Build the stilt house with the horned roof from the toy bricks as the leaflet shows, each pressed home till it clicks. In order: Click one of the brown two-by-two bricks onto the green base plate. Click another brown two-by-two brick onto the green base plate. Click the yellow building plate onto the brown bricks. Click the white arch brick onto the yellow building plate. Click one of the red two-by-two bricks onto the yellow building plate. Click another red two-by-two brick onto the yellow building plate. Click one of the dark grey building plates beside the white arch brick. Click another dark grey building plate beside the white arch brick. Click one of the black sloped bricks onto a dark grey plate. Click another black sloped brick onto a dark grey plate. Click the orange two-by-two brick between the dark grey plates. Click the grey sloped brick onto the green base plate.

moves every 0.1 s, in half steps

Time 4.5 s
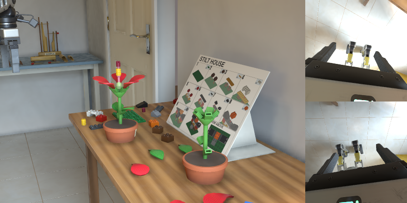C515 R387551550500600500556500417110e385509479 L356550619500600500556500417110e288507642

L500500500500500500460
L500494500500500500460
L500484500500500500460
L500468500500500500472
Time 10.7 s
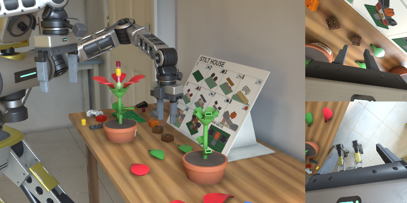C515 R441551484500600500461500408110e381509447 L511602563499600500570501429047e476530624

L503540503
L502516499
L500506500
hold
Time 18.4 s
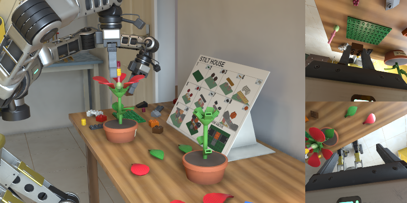C515 R470551527500600500512500401110e436509465 L474593642456588483537500407030e429539671

L500516500
L502536499
L502564499
L503580497
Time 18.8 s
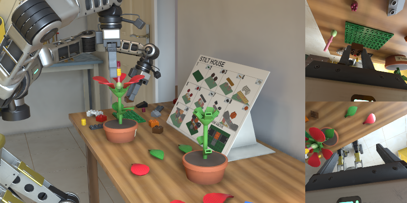C515 R470551528500600500512500401110e436509465 L474602642456588483537500407030e430542672

L501572497
L502548499
L500524500
hold
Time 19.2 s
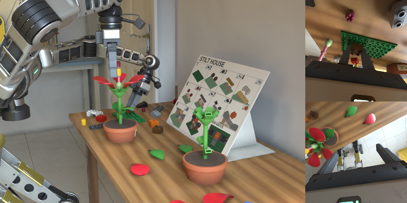C515 R471551528500600500512500401110e436509465 L474611641456588483537500407030e431547671

hold
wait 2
L500504500
L500506500500502500500
L500508500
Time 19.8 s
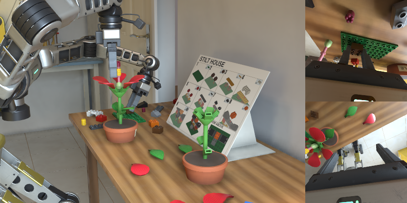C515 R470551528500600500512500401110e436509465 L474612641456588483537500407030e431548671

L500508500
L500510500
L500512500
L500514500
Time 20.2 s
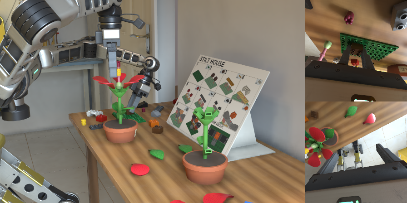C515 R470551527500600500512500401110e436509465 L474613641456588483536500407030e431548671

L497514499
L497512499499500498500
hold
L500506500
L500500500
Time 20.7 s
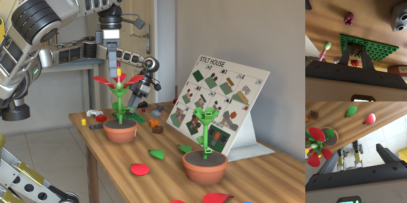C515 R470551528500600500512500401110e436509465 L474614641457588483536500407030e431549671

hold
hold
hold
L500500500500500500517
hold
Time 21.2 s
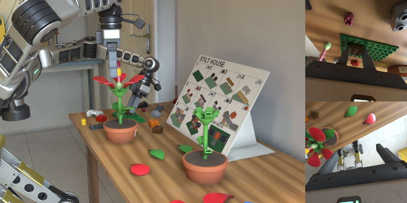C515 R471551528500600500512500401110e436509465 L474614641457588483536500407035e431549671

hold
hold
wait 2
L502484499e499486498
L502468495500498500500
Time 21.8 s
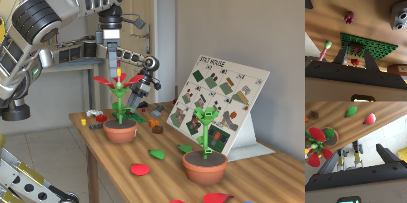C515 R471551528500600500512500401110e436509465 L475612641457589483537500407047e431548671

L511452480501490497500
L521446461501480497500
L539452430504468494500
L553466407505456491500
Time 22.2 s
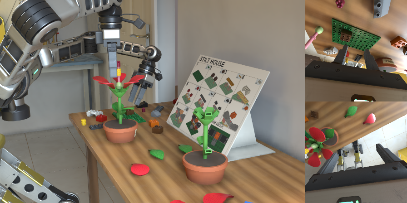C515 R470551528500600500512500401110e436509465 L481602630463590478553500415047e433543669

L565474394507450491500e537478453
L568476392509450490500e539474443
L570480390509450490500e543480435
L565486389508452493500e542486429
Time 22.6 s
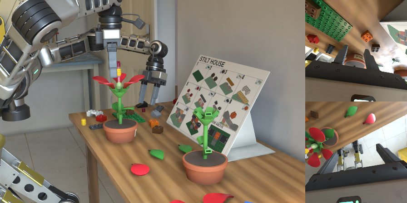C515 R470551528500600500512500401110e436510465 L495597607479594473580500440047e441539657

L560498393510458492500e540488423
L551512402511464491500
L532536424512476493500
L514556449510486494500
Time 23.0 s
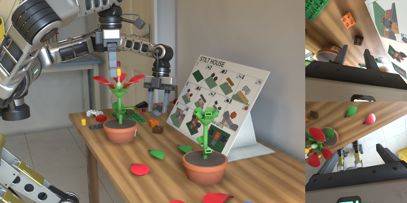C515 R470551527500600500512500401110e436509465 L503601588489597477591500459047e449538641

L504556472507494495500
L500542489
L499522498
hold
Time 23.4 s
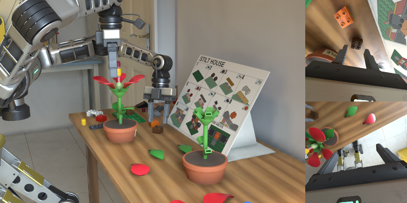C515 R471551528500600500512500401110e436509465 L504609586491597479592500460047e451541638

hold
hold
L501512502
L501526502
L501534502
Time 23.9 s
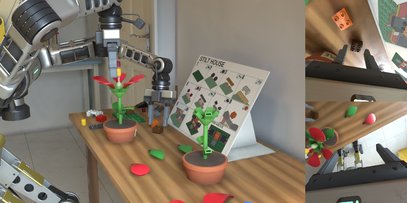C515 R471551528500600500512500401110e436509465 L504612586491597479592500460047e451543639

L500532500
L500520500
hold
hold
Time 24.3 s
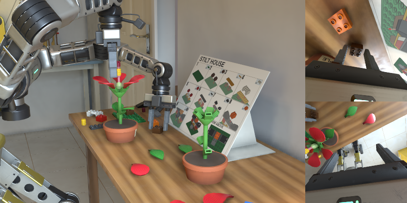C515 R470551528500600500512500401110e436509465 L504616586491597479592500460047e451545638

L500500500502500499460
L500500500500500500460
L500500500500500500460
L500500500500500500490
L500500500500500500490
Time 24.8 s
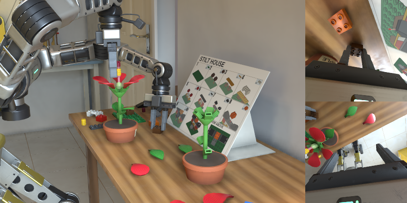C515 R470551528500600500512500401110e436509465 L504616586491597479592500460030e451545638

L500500500500500500490
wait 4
L500486500
L500470504500498500500
L499456518500488500500
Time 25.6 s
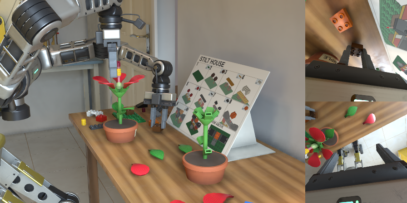C515 R471551528500600500512500401110e436509465 L504613587491597479592500461030e451543639

L497454536501476502500e482462529
L486466562501458502500
L472482585500444500500
L450492596500442500500
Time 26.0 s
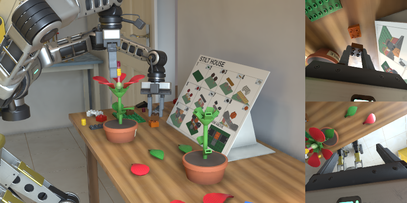C515 R471551527500600500512500401110e436509465 L501606599497597478599500488030e444536651

L434494598500446500500
L424494596501452502500
L427496590499456503500
L441510572501464502500e428512566
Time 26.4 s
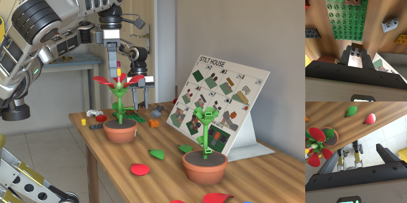C515 R470551528500600500512500401110e436509465 L486605619506597478597500525030e426531671

L458526552501476502500e449530549
L477534529501488502500e475536529
L490534513500494500500
L499520503
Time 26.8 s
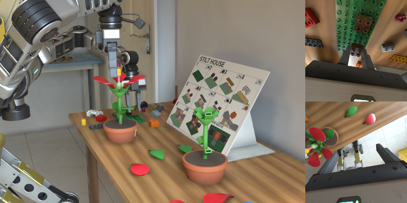C515 R470551528500600500512500401110e436509465 L480610626508597479593500536030e419538678

L500508500
hold
hold
hold
L500504500
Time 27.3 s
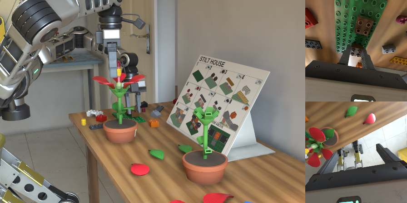C515 R470551528500600500512500401110e436509465 L480612627508597479593500537030e419538678

L500508500
L501510502502500499500
L501510502
L500510500
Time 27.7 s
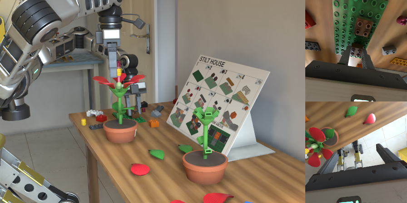C515 R470551528500600500512500401110e436509465 L480613627509598480593499537030e420538678

L499514498
L499518498
L499520498
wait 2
L499516498
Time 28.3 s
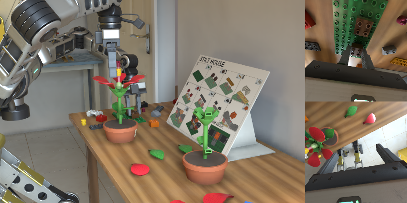C515 R470551527500600500512500401110e436509465 L480614627509598480593499536030e420539678

L500506500
L500500500
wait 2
L500500500500500500517
hold
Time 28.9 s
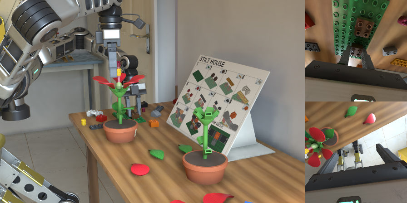C515 R470551528500600500512500401110e436509465 L480614627509598480593499537035e420539678

hold
hold
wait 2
L502486499500502500532
L507466501501508502500
